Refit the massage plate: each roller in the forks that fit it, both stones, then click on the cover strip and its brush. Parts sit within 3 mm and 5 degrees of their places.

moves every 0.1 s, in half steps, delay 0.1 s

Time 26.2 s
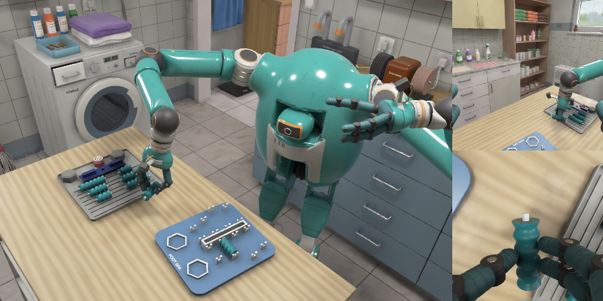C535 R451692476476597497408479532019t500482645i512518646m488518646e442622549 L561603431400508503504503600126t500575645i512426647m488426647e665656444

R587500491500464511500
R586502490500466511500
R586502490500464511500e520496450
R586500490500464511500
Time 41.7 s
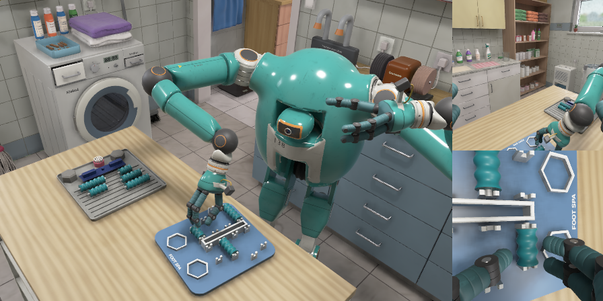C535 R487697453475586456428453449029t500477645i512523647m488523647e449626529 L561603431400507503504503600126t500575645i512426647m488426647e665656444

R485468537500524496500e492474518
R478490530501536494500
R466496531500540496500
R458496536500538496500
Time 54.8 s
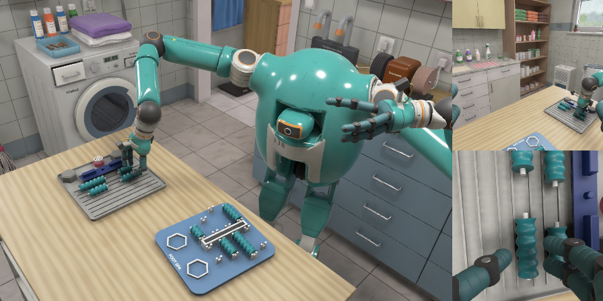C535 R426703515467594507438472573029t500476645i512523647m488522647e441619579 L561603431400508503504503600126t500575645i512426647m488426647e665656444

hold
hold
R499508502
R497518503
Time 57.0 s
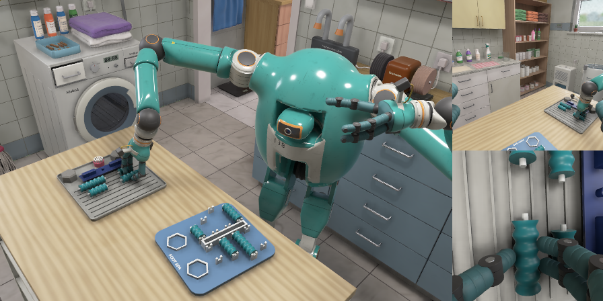C535 R424709516466594507437472573019t500481645i512517646m488518647e440621579 L561603431400508503504503600126t500575645i512426647m488426647e665656444

R503464499m500486495
R509442495
R518428489500498500500
R534438478499490502500
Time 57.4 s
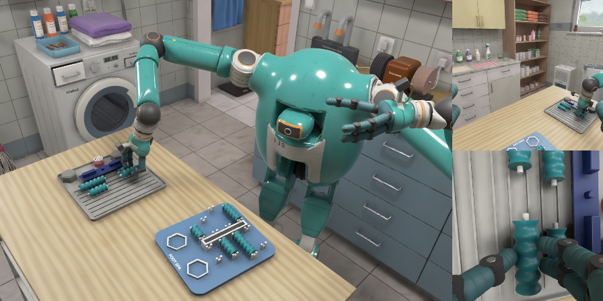C535 R425702515466594507437472573019t500481645i512516646m488518647e441619581 L561603431400508503504503600126t500575645i512426647m488426647e665656444

R546460470499480502500
R560482459499472502500
R573492450498466504500e496502456
R582498445498464504500e495504447
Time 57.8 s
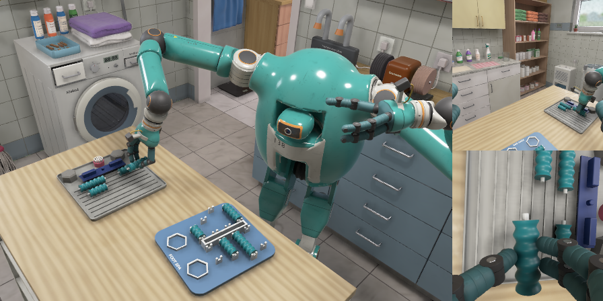C535 R435692509465594501428472564019t500481645i512516646m488518647e441617578 L561603431400508503504503600126t500575645i512426647m488426647e665656444

R588500441498462504500e496508437
R591502440498462504500
R591504440498462504500
R587496438496464505500
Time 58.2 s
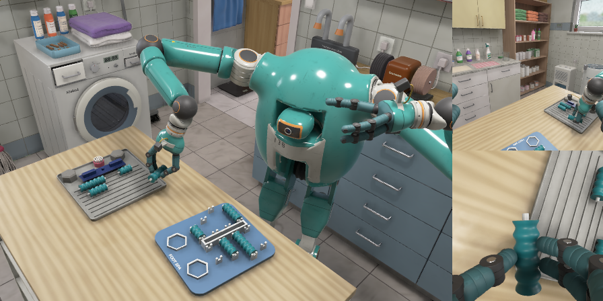C535 R454693496463592490414470542019t500481645i512516646m488518647e440619565 L561604431400508503504503600126t500575645i512426647m488426647e665657444

R592500438498462504500
R592500438498462504500e518510412
R589500439498462504500e526508413
R591500440498464504500e530510415
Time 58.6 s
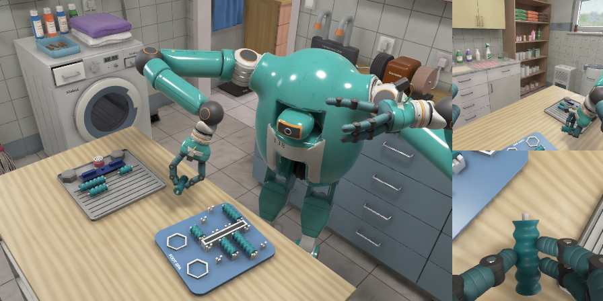C535 R473692482465591478407468517019t500481645i512516646m488518647e443622546 L561603431400508503504503600126t500575645i512426647m488426647e665656444

R591500440497464503500e535510417
R589502439498462504500e540510421
R589500439498462504500e545508426
R590500437497462503500e548506427
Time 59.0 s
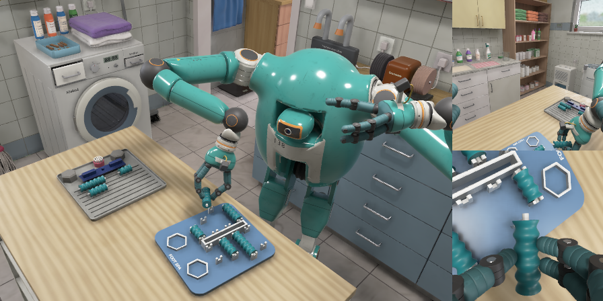C535 R496692466470589466407465488019t500481645i512516646m488518647e453624523 L561603431400508503504504600126t500575645i512426647m488426647e665656444

R588502441498464504500
R589500439498464504500
R586498440497464503500
R572508452497468503500
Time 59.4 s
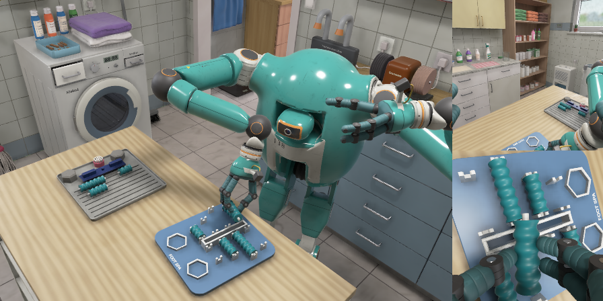C535 R513692454477588459414462466019t500481645i512516646m488518647e461626512 L561603431400508503504503600126t500575645i512426647m488426647e665656444

R553516465499474502500
R531528479500486500500
R513534491
R503524497
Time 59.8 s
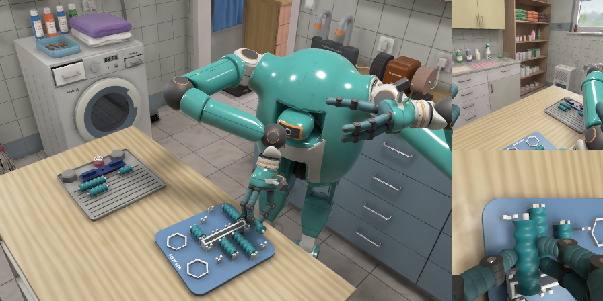C535 R525696446484588455422460451019t500481645i512516646m488518647e469628505 L561603431400508503504503600126t500575645i512426647m488426647e665656444

hold
hold
hold
R500506500500498500500
R500514500
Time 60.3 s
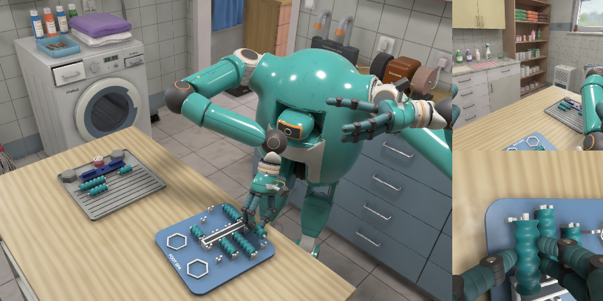C535 R526699446484588454422460452019t500481645i512516646m488518647e470630504 L561603431400508503504503600126t500575645i512426647m488426647e665656444

R499514502499498502500
R498510504
R499510502504500502500
R500514500505500502500
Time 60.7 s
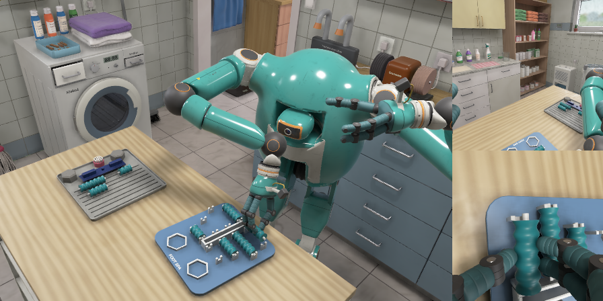C535 R526702446484587454423460450019t500481645i512516646m488518647e470632504 L561603431400508503504503600126t500575645i512426647m488426647e665656444

R501514498506500505500
R501514498506500505500
R501514498506500505500
R502514496505500504500
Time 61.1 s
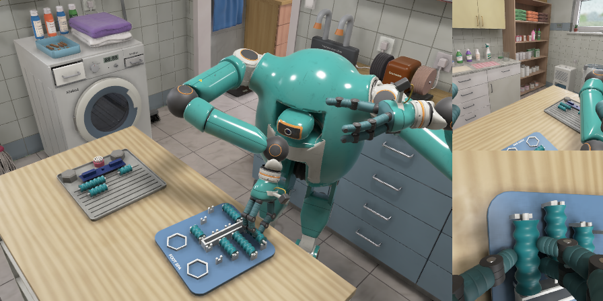C535 R526705446481589458424460448019t500481645i512516646m488518647e472633502 L561603431400508503504503600126t500575645i512426647m488426647e665656444

R503508499504500502500
hold
R500500500
hold
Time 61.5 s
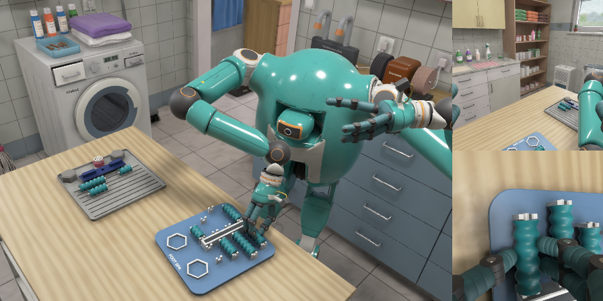C535 R526706446480590460425460448019t500481645i512516646m488518647e473634501 L561603431400508503504503600126t500575645i512426647m488426647e665656444

Rt500512496i500492498m500490497
Rt500504499i500497499m500496499
Rt500499500i500501500m500501500
Rt500498500i500502500m500502500
Rt500497500i500503500m500503500
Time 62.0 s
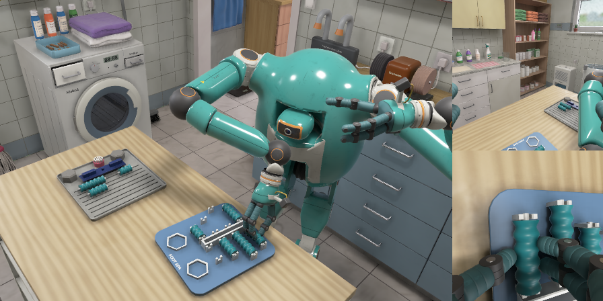C535 R526706446480590460425460448021t500480646i512517646m488519647e473634501 L561603431400508503504503600126t500575645i512426647m488426647e665656444

Rt500497500i500503500m500503500
hold
Ri500502500
R500496500i500502500
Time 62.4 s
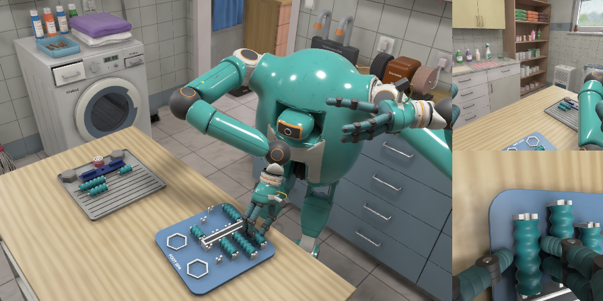C535 R526706446480590460425460448027t500477646i512521646m488522647e473634501 L561603431400508503504503600126t500575645i512426647m488426647e665656444

R506480505
R508462510
R496442524
R478434534500502500500
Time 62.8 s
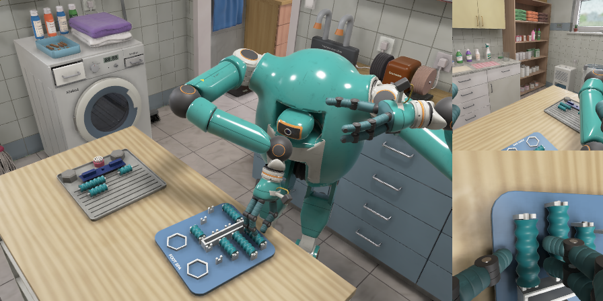C535 R527701447480590460425460448029t500477646i512522647m488523647e472629502 L561603431400508503504503600126t500575645i512426647m488426647e665656444

R462452531500516500500
R449480525501530498500
R428494524500536496500
R407500530500536496500
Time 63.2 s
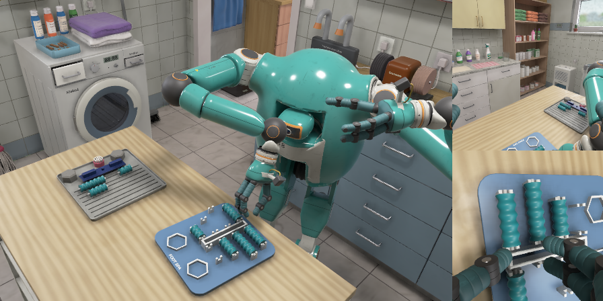C535 R519692453476590463419460456029t500477646i512522647m488523647e467625506 L561603431400508503504503600126t500575645i512426647m488426647e665656444

R399502533499536497500e446492561
R397500534499534497500e449490565
R397500533500534496500e452492568
R397504534502536496500
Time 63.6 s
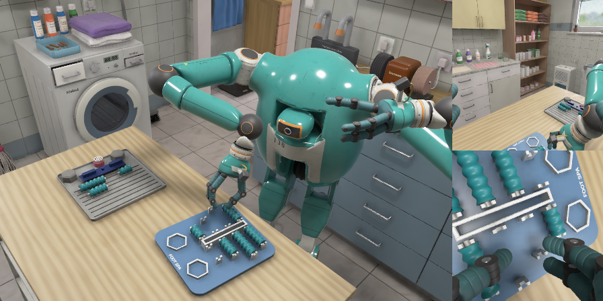C535 R498692460470590469409463480029t500477646i512522647m488523647e455623520 L561603432400507503504504600126t500575645i512426647m488426647e665656444

R397496533499534497500
R397500534499534497500
R399500533499534497500
R397500533502536496500
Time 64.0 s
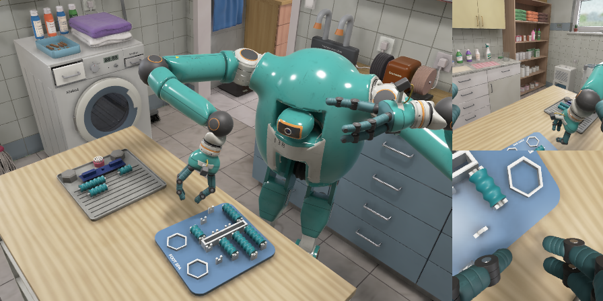C535 R475692468465591477406465504029t500477646i512522647m488523647e446623535 L561603431400508503504503600126t500575645i512426647m488426647e665656444

R397500533502536496500
R397500533499534497500
R397500533499534497500e488490551
R399500533499534497500e491490544
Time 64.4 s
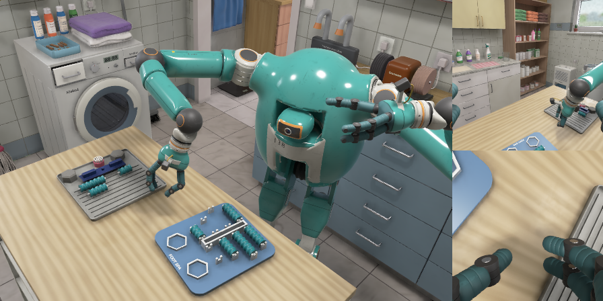C535 R450692477463592488411468532029t500477646i512522647m488523647e441621551 L561603431400508503504503600126t500575645i512426647m488426647e665656444

R397498533499534497500e493494539
R397500534500534496500
R397498533500536496500
R400500532499536497500
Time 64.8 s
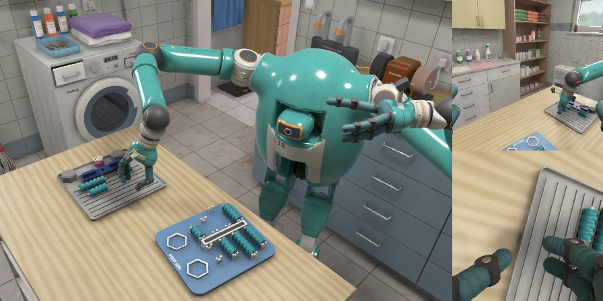C535 R430692484464593497420471552029t500477646i512522647m488523647e440621558 L561603431400507503504504600126t500575645i512426647m488426647e665656444

R415502527501536498500
R433508522499534497500
R440528521498520499500
R442548526500508500500
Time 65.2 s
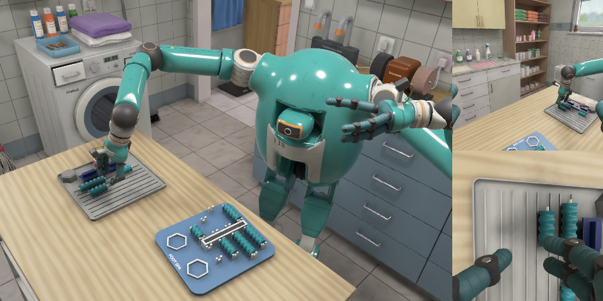C535 R411693490467594506436473571029t500477646i512522647m488523647e440622559 L561603431400508503504503600126t500575645i512426647m488426647e665656444

R460550521
R479542512
R493522506
R499506502
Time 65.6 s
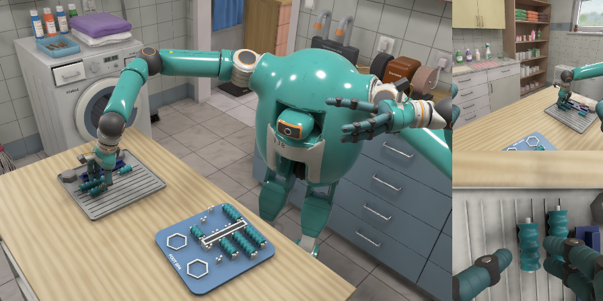C535 R402703495467594507438473574029t500477646i512522647m488523647e439626560 L561603431400508503504503600126t500575645i512426647m488426647e665656444

hold
hold
R497510503500498500500
R494518504
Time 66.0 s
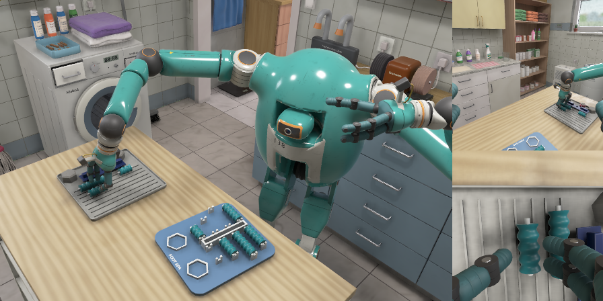C535 R402704495467594507438473573029t500477646i512522647m488523647e439627560 L561603431400508503504503600126t500575645i512426647m488426647e665656444

R493522506
R494520504
R496520505
R498518504
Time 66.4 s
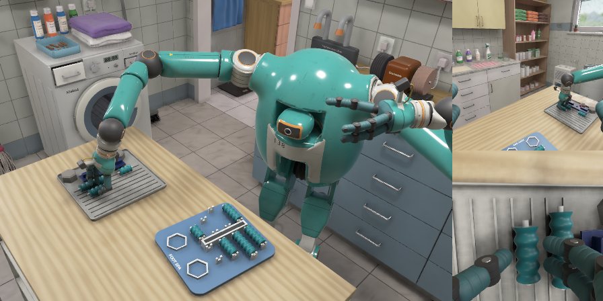C535 R401708496467594507437472573029t500477646i512522647m488523647e439628560 L561603431400508503504503600126t500575645i512426647m488426647e665656444

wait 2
R500500500
hold
Rt500504500i500496500m500495499
Rt500505500i500495500m500494499
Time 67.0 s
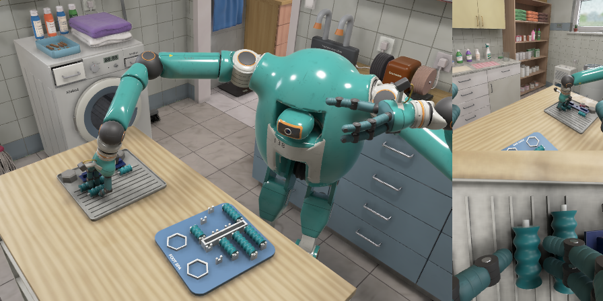C535 R401710497467594507437473573029t500477646i512522647m488523647e439629560 L561603431400508503504503600126t500575645i512426647m488426647e665656444

Rt500505500i500495500
Rt500500499i500495500m500499500
Rt500503499i500498500m500498500
Rt500510497i500494498m500493498
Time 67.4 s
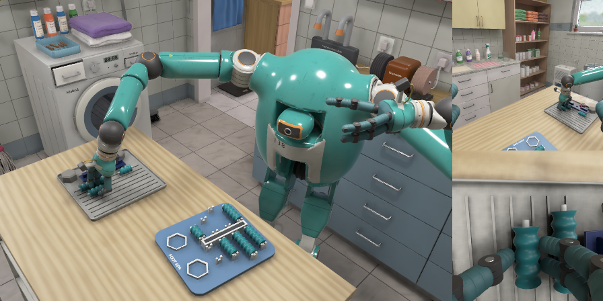C535 R401710497467594507437472573023t500479646i512518647m488520647e439629560 L561603431400508503504503600126t500575645i512426647m488426647e665656444

Rt500516494i500491496m500489496
Rt500517493i500488495m500487495
R500498500m500486495
R500484500t500516494
